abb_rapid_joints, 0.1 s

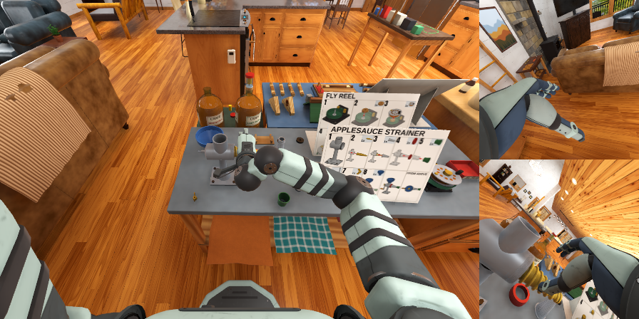R joints 69 17 112 107 70 90 -37, 572 -9 227, 62 3 -78, 78 -6 62, 65, tips 12 1 104, 19 78 106, 5 78 105, -8 34 55. L joints 166 -15 -31 81 55 -63 55, 406 446 570, 40 28 -87, 57 -82 0, 81, tips 13 10 103, 18 -89 104, 3 -89 105, -11 -90 102. Torso joints 751. Base. Head 0 50. Camera 131 2 679, 64 0 -77, 0 -100 0
T_ROB_R: MoveAbsJ [69.2,17.2,112.0,107.4,70.3,89.8,-37.0], vmax, fine, tool0;
T_ROB_R: g_MoveTo 64.7;
T_ROB_R: Set_thumb [12.1,0.8,104.4];
T_ROB_R: Set_index [19.5,77.7,105.5];
T_ROB_R: Set_middle [4.9,78.4,105.0];
T_ROB_R: Set_ring [-8.1,33.6,55.3];
T_ROB_L: MoveAbsJ [165.8,-14.7,-30.6,81.3,54.6,-62.9,55.1], vmax, fine, tool0;
T_ROB_L: g_MoveTo 80.6;
T_ROB_L: Set_thumb [12.6,10.3,103.3];
T_ROB_L: Set_index [17.8,-89.0,104.3];
T_ROB_L: Set_middle [3.3,-89.5,105.3];
T_ROB_L: Set_ring [-10.6,-90.1,102.1];
Set_torso [750.7];
Set_base [0.0,0.0,0.0];
Set_head [0.0,49.9];

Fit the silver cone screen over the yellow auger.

T_ROB_R: MoveAbsJ [64.9,22.2,124.6,109.0,67.5,84.8,-40.4], vmax, fine, tool0;
T_ROB_R: g_MoveTo 65.5;
T_ROB_R: Set_thumb [12.2,0.1,104.4];
T_ROB_R: Set_index [19.4,78.0,105.5];
T_ROB_R: Set_middle [4.8,79.0,105.0];
T_ROB_R: Set_ring [-8.1,33.6,55.4];
T_ROB_L: MoveAbsJ [165.7,-14.8,-30.7,81.1,54.6,-63.0,55.0], vmax, fine, tool0;
